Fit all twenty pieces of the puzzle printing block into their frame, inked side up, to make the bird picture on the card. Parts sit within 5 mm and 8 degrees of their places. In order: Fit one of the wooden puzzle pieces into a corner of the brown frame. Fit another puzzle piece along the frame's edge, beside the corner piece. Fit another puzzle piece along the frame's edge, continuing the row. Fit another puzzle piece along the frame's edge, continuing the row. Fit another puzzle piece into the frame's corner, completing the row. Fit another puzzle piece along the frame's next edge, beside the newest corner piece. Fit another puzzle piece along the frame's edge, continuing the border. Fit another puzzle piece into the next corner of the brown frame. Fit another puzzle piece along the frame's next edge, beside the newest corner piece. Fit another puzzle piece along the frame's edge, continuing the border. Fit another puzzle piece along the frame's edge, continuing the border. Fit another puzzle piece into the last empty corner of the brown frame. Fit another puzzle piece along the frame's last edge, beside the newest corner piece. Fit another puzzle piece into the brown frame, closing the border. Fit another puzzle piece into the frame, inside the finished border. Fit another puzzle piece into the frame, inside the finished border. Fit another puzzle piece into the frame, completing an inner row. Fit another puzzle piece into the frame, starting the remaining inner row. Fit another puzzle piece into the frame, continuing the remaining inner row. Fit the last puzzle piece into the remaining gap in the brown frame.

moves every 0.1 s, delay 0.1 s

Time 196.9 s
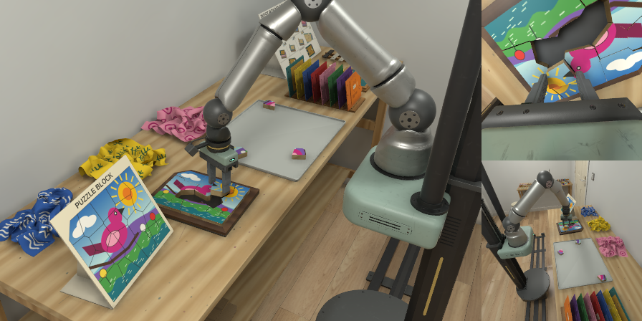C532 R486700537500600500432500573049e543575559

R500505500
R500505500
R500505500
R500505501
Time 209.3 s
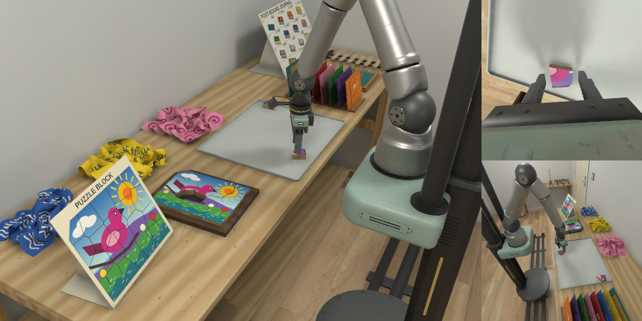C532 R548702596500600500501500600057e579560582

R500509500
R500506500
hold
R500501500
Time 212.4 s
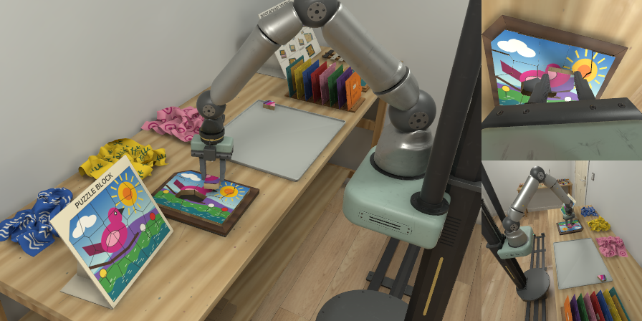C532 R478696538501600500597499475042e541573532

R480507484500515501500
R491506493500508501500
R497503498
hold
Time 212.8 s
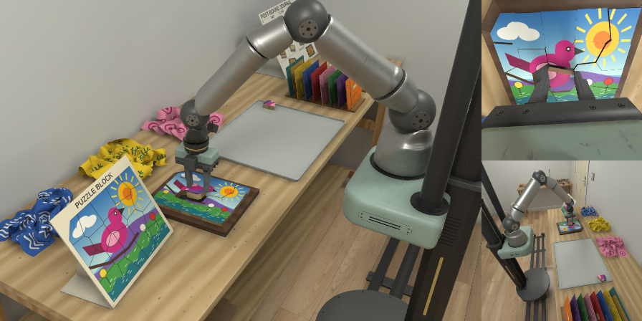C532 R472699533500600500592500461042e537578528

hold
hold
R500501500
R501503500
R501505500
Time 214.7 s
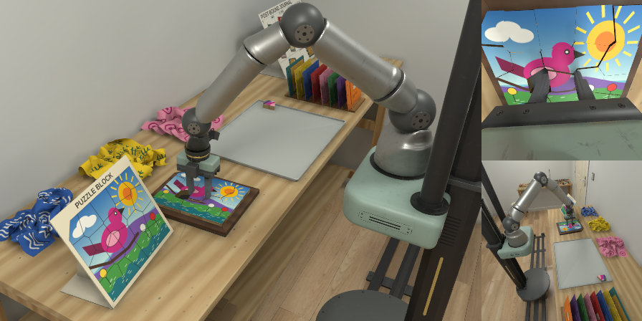C532 R473704533500600500592500461051e536580528

R500500500
hold
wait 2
R500497500
R500493500
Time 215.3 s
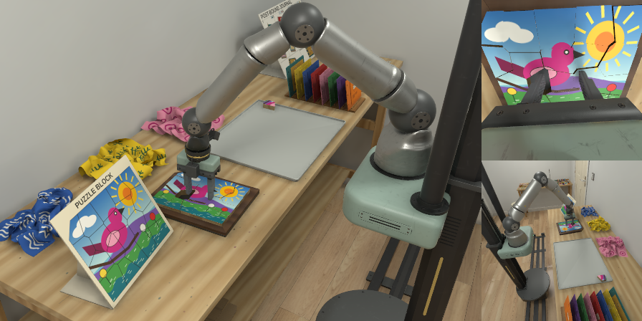C532 R473704533500600500592500461058e536580528

R501488502
R502484506
R507486520500499500500
R513491534500497500500
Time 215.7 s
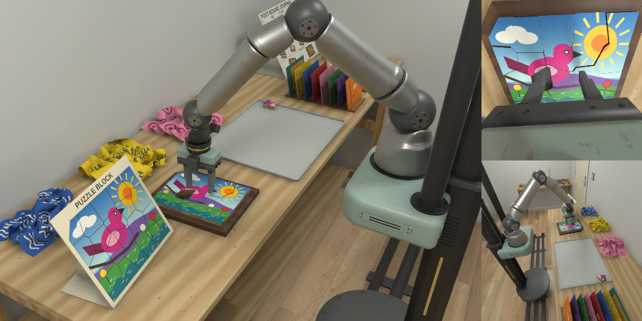C532 R475698537500600500592500462058e539576530

R518496547500497500500
R521499554500496500500
R522500557500496500500
R522500558500496500500
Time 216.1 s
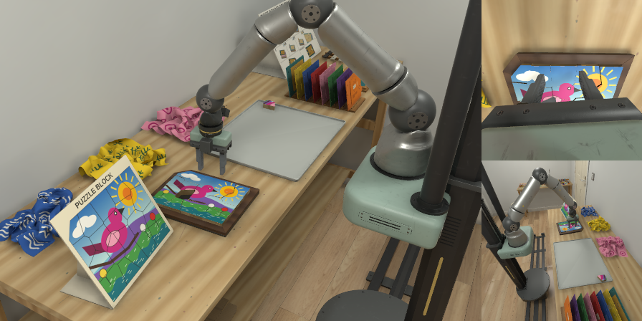C532 R483697560500600500595500467058e542572543

R521500558500496500500
R522500558500496499500
R522500557500496499500
R521500557500497500500e512501535
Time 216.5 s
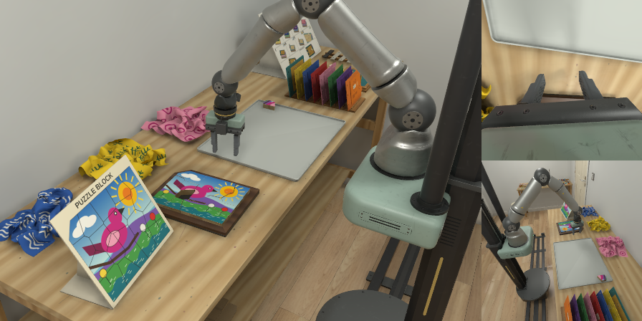C532 R492697586500600499596500473058e546571558

R522500558501497500500
R522500558501496500500
R521500557500496500500
R522500557500496500500
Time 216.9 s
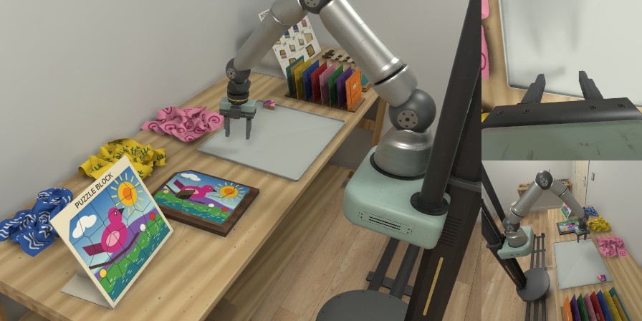C532 R502697611500600500598500479058e552573573

R522500558500496500500
R522500557500496500500
R521500558500496500500
R522500558501497500500
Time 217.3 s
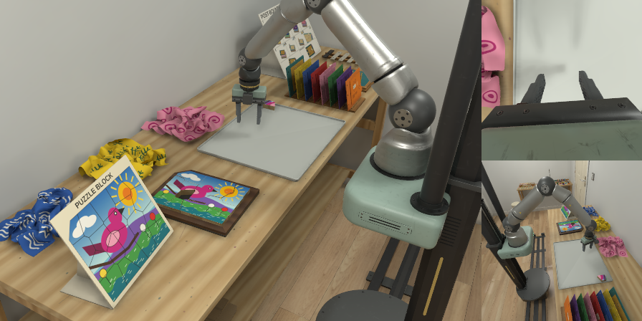C532 R511697637500600499599500485058e557578587

R522501558501497500500
R522500557500496500500
R522500558500496500500
R521500557500496500500
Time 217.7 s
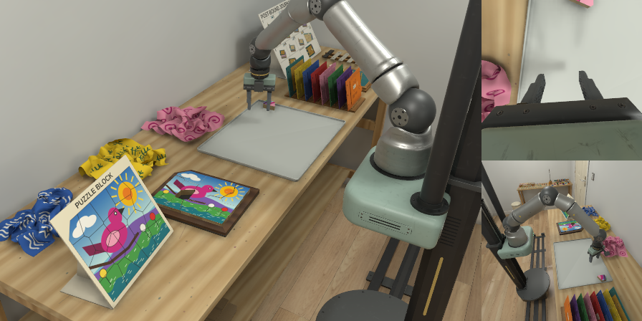C532 R521697663500600500600500491058e562588601

R520501555500496500500
R519503551501497500500
R515505538501498500500
R509506524
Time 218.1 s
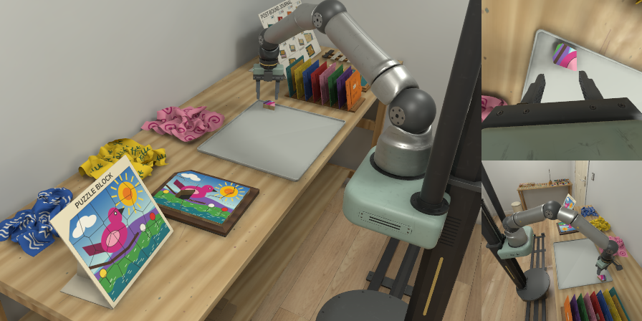C532 R529698685501600499600499496058e567601612

R503504511
R501503503
R500501500500499500500
hold
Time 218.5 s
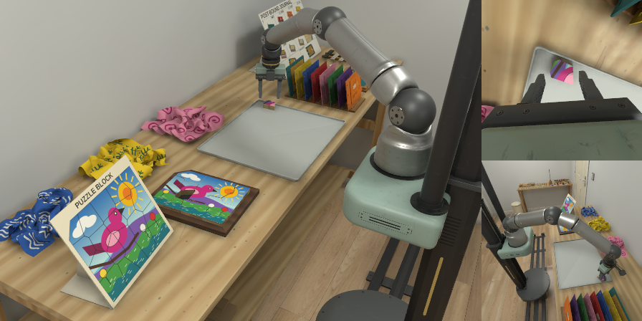C532 R530699688500600500600499496058e568605614

hold
hold
R499505500
R500509499
R500512499
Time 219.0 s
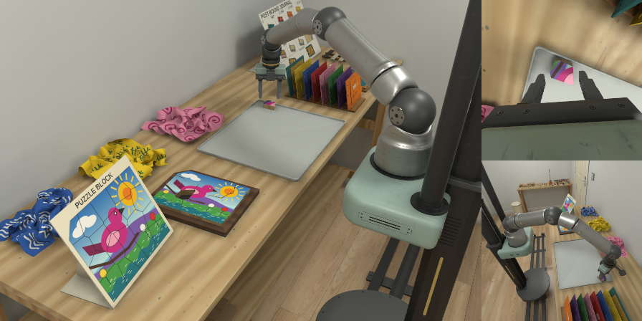C532 R530701688501600500600499497058e567606614

R500511500501500501500
R500509501
R500506500
hold
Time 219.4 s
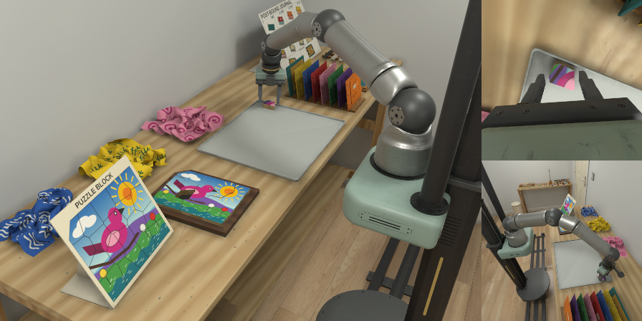C532 R530705688500600500600500497058e567607615

hold
R500500500
hold
R500500500500500500483
hold
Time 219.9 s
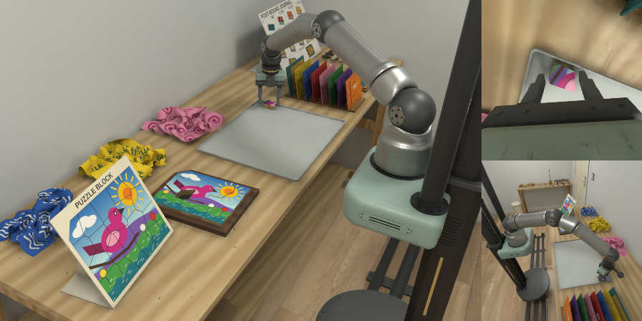C532 R530705687500600500600500497058e567607615

hold
hold
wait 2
R500496500
R500491500
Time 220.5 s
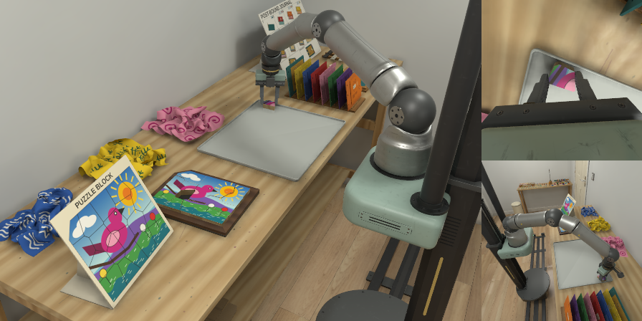C532 R530705688500600500600500497045e567607615

R499484498
R497479493500498500500
R491481480500494500500e501476491
R485488466499490499500e498472485
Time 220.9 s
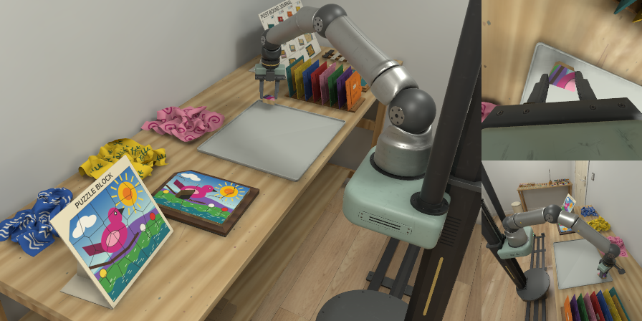C532 R528697683499600501600501501045e568599612

R480495455499486499500e493471479
R476498446500483500500
R474499443500482500500
R474499443500482500500
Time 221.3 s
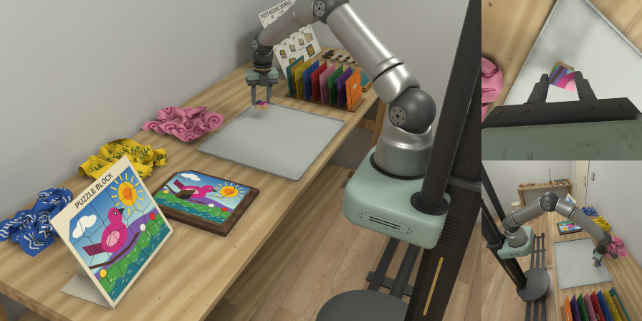C532 R518696661500600501597500525045e564586601

R474501443499482500500
R474500442499482500500
R474500442500482500500
R474500443500482500500
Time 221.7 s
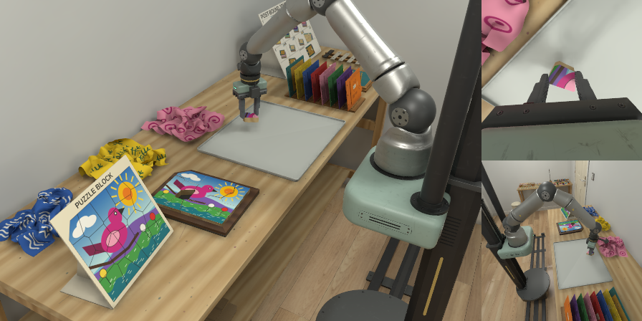C532 R507696635500600500586500551045e560578590

R474500443500482500500
R474500443500482499500
R473499443499482500500
R474500443499482500500
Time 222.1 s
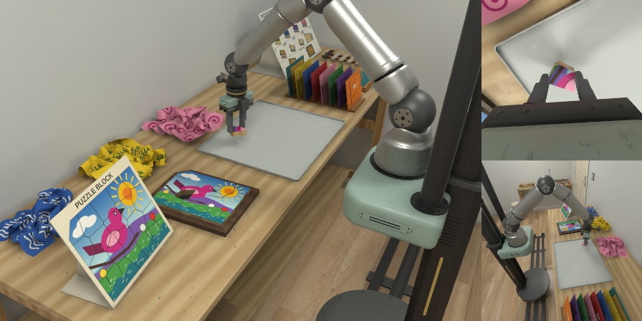C532 R495696609500600500568500573045e554575580

R475500443500482500500
R474500443500482500500
R474500443500482500500
R474500443500482500500e486504481
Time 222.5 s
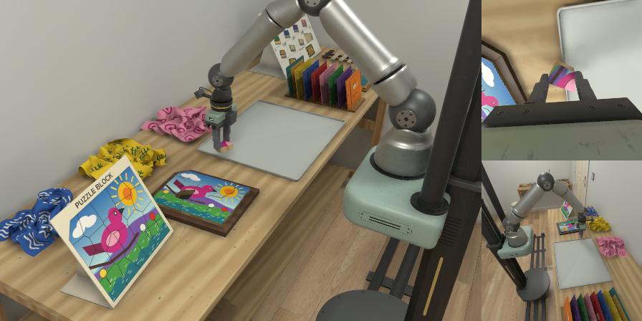C532 R484696584500600500546500589045e548574569

R473500442500482500500
R474500444499482500500
R474500443499482500500
R474500443500482501500
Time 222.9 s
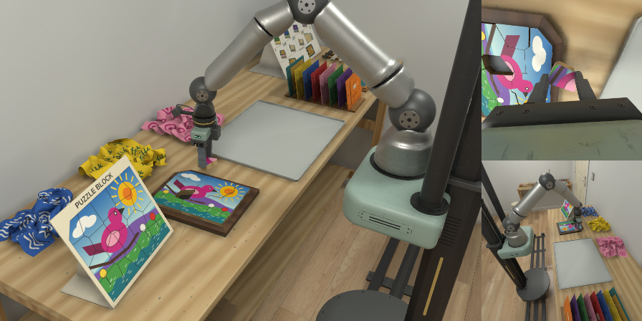C532 R473696558500600500519500598045e541578560

R475502445500482501500
R477502449500484500500
R483505462500488500500
R489507476500493500500
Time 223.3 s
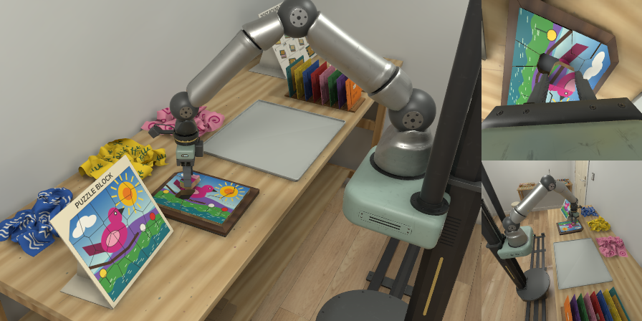C532 R463697536500600500495500600045e534584550

R495506490500497500500
R499504497
hold
hold
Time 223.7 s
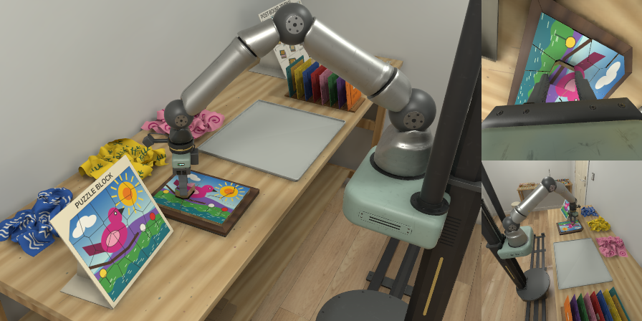C532 R462699533500600500492500600045e532586549

hold
R500501501
R499503501
R499504501
R500504500
R500504500
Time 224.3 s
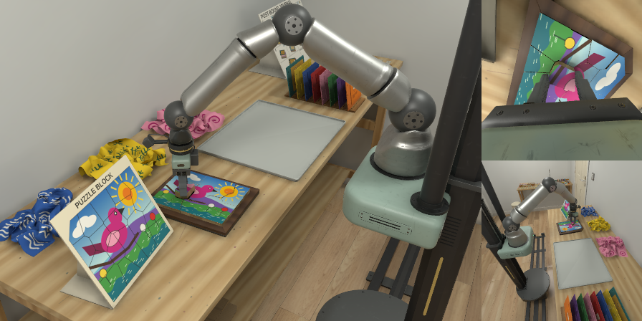C532 R462700534500600500493500600045e532587549

R500505500
R500505500
R500505500
R500504500
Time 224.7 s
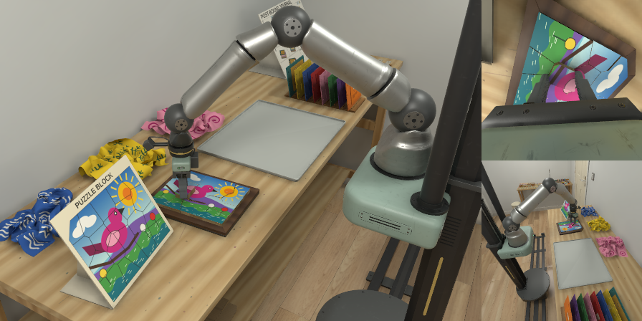C532 R462702534500600500493500600045e531588549

R500504500
R500503500
hold
hold
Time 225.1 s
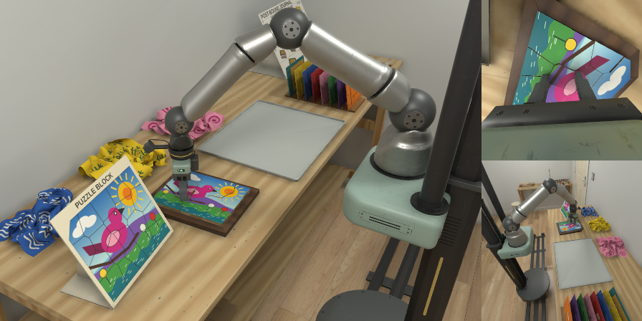C532 R462704534500600500493500600045e531588549

R500500500500500500514
hold
hold
hold
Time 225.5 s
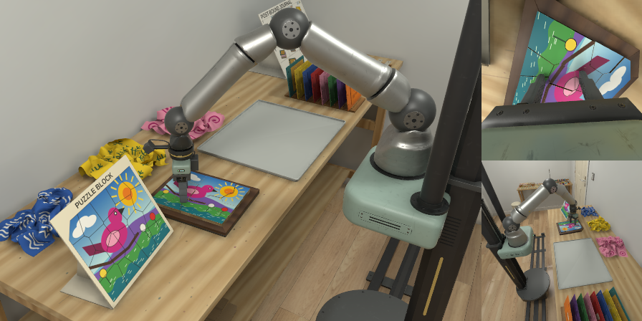C532 R462704534500600500493500600059e531589549

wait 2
R500494500
R500485500
R502474499
R505466498
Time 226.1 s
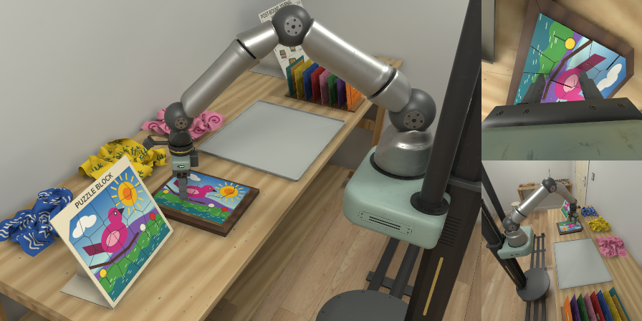C532 R462698534500600500493500600059e533585549

R512462493
R519461489
R518461490
R514463492
